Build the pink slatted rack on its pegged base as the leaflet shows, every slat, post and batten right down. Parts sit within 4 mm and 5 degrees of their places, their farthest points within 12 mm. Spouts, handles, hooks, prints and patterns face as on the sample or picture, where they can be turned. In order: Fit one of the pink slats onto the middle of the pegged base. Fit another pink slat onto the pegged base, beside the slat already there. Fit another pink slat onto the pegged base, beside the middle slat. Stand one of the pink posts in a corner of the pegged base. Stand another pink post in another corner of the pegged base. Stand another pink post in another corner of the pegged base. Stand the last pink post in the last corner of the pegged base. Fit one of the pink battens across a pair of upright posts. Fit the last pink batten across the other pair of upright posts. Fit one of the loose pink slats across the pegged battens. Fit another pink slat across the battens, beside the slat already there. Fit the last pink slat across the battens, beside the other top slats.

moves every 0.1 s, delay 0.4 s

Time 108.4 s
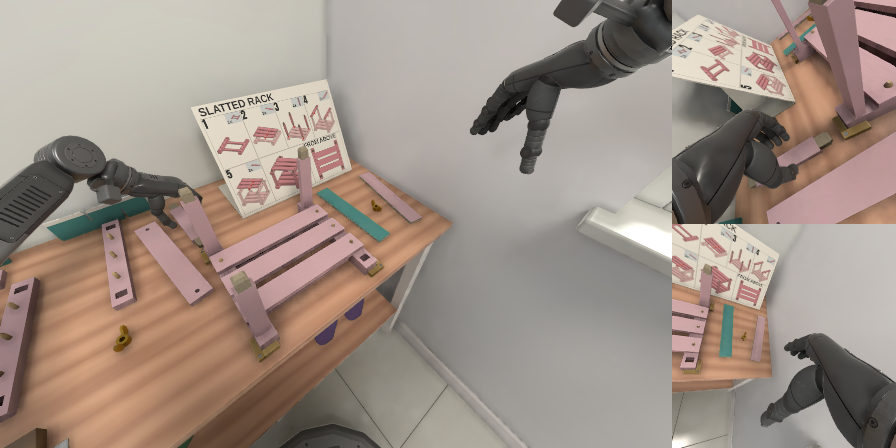C545 R564544337500600500484500599096t515488623i521606624m504606625r487607622l472604602e623536274 L409609359500600500429500430038t515480624i521426626m504426625r488426621l473423609e385569267

L500510499t500496500i500503500m500501500
L500506499t500498500i500502500m500502500l500502500
Lt500496499i500503499
L500501499t500501500i499500500
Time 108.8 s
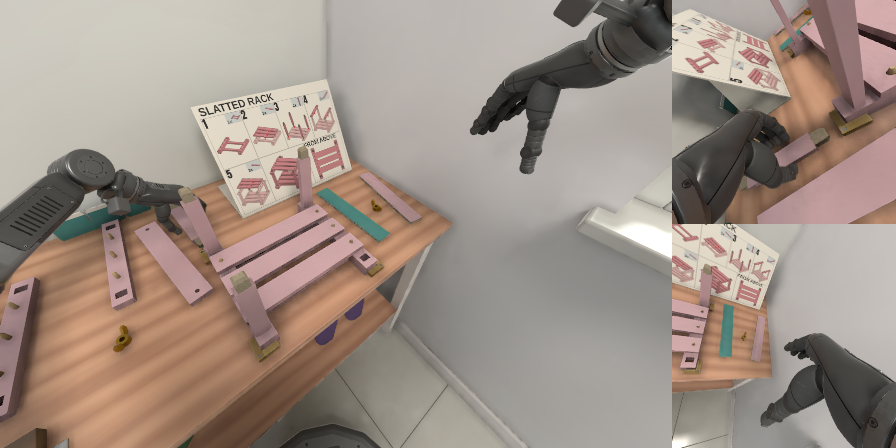C546 R564544337500600500484500599096t515488623i521606624m504606625r487607622l472604602e623536274 L409616359500600500428500430037t515479624i521427626m504427625r488427621l473425609e386572267

Lt500501500
L500500499t500497500i500504500m500505500r500504500l500505500
hold
Li500504500m500505500r500504500l500505500
Lt500501500i500504500m500500501r500504500l500505500
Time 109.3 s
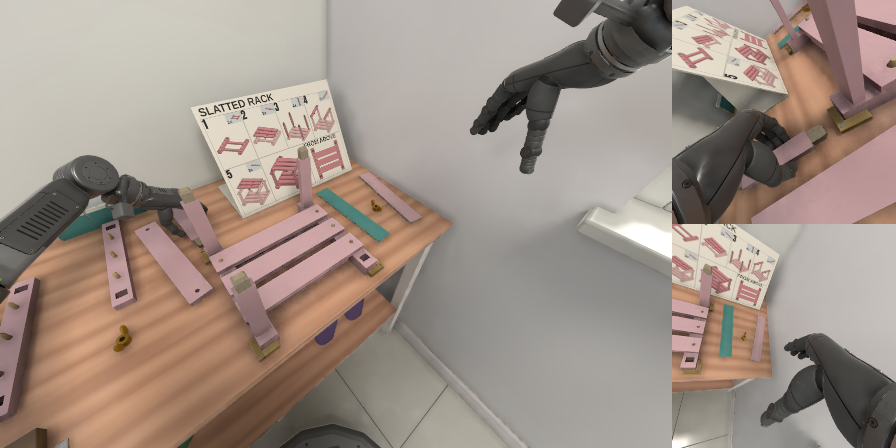C545 R564544337500600500484500599096t515488623i521606624m504606625r487607622l472604602e623536274 L409617359500600500428500430032t515476624i521430625m504429625r488428621l472426609e386573267

Lt500496500i500502500m500501500r500506500
Lt501487497i500505498m500503498l500503500
Lt502478494i500509497m500505498r500502500
Lt502477493i499509497m500505498r500503499
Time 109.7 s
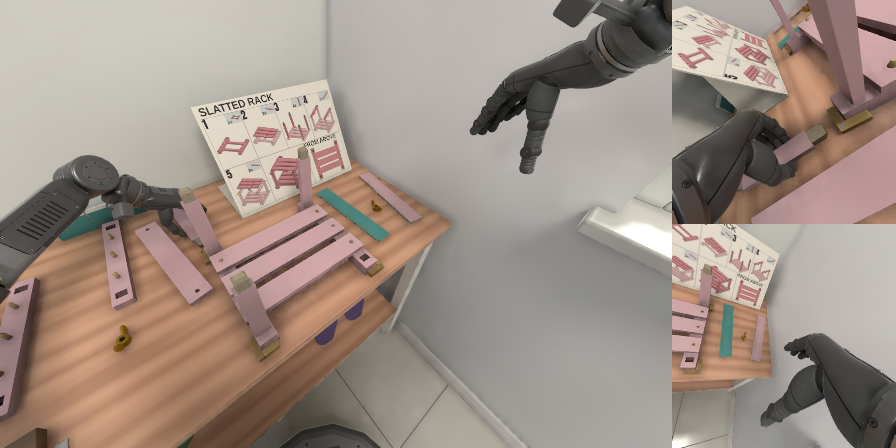C545 R564544337500600500484500599096t515488623i521606624m504606625r487607622l472604602e623536274 L409617359500600500428500430028t515476624i521433626m504433626r488433621l472433609e386573267

Li499511497m500506498l500501500
hold
hold
L500497499
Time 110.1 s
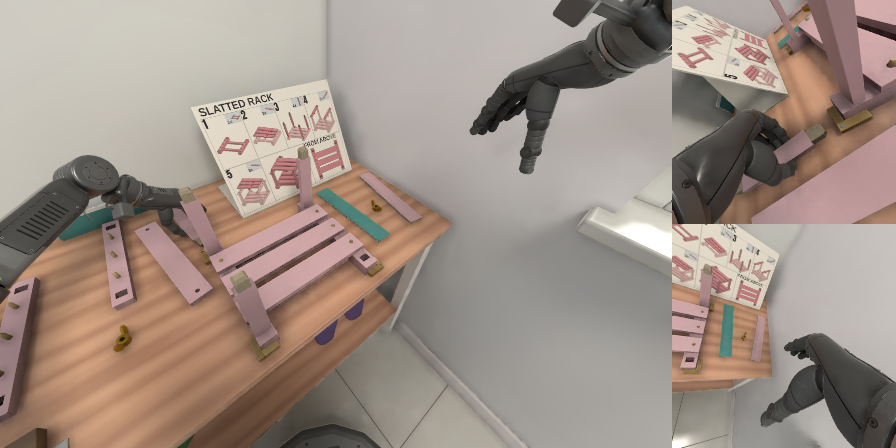C545 R564544337500600500484500599096t515488623i521606624m504606625r487607622l472604602e623536274 L409617359500600500428500430025t516473624i521434625m504434625r488435622l472435609e386573267

L500492499500500499500
L504482500498499498500
L509473501496498497500
L519466503492497494500
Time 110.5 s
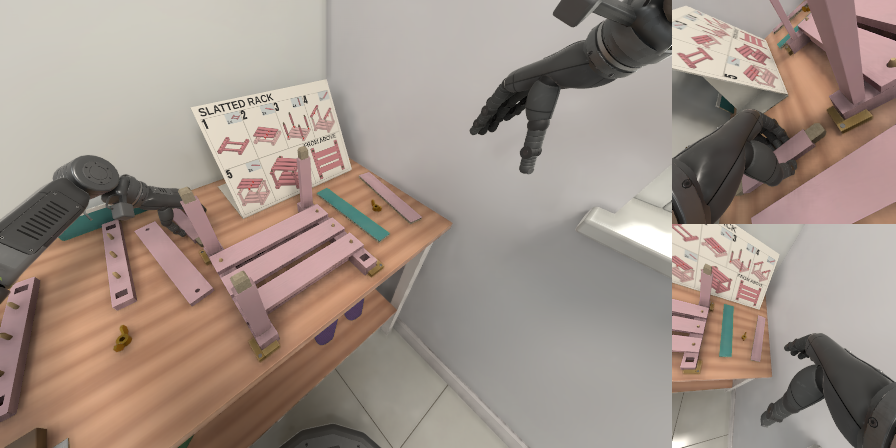C545 R564544337500600500484500599096t515488623i521606624m504606625r487607622l472604602e623536274 L409617359500600500428500430024t516473624i520434625m504434625r488435621l472436609e386572267

L527462504489496492500t500479494i500512497
L533460505486495490500e523476526
L536459505484494489500
L537458505483493489500
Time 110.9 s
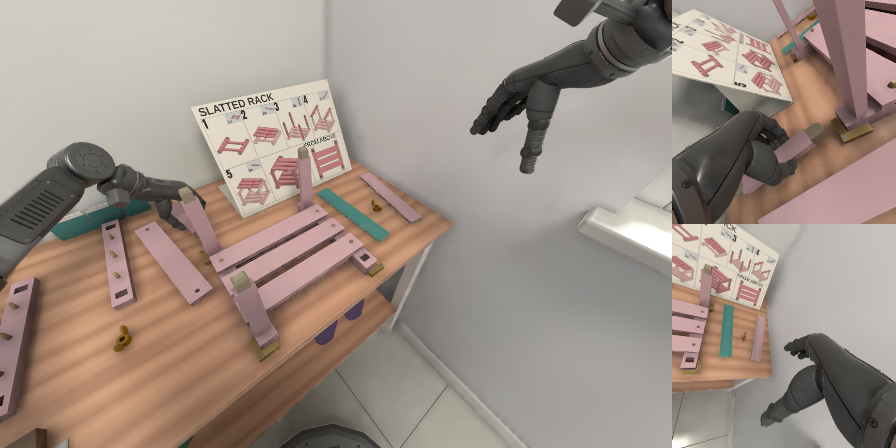C545 R564543337500600500484500599096t515488623i521606624m504606625r487607622l472604602e623536274 L413608359504600495430499429024t516473624i520433625m504434625r488435621l472436609e388569270

L537459504484494489500
L538458501487496489500
L538459497490498489500t499479494m501505499
L538457493493500490500
